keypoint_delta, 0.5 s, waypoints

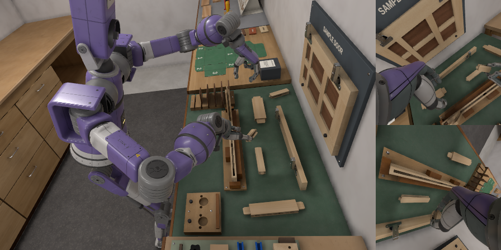R 96 741 694, 89 46 4, -36 65 67, 11, tips 19 28 124, 18 63 126, 6 45 63, -10 43 55. L 122 590 892, -27 96 -1, -95 -26 17, 43, tips 15 -18 124, 24 -76 125, 7 -76 125, -10 -41 66. Base. Camera 908, -13 67 73, 98 19 0

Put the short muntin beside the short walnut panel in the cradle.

R486477594510453548520448520t504525491i502473488m500500500r500500500 L499532436497497531504502523t500500500i500500500m500500500r500500500 B500500500
